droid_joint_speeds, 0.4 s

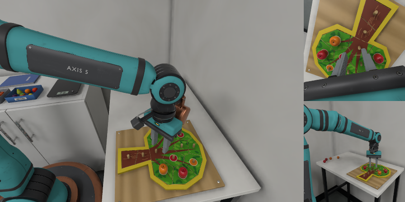R joints 33 -3 113 -4 75 -40, 498 -303 68, -11 -2 -99, -15 99 0, 36. Base. Camera 299 -536 483, 48 64 -60, 78 -62 -4

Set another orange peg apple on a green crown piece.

[-0.52, 0.04, -0.05, 0.08, -0.03, 0.50, 0.67, 0.000, 0.000, 0.000]
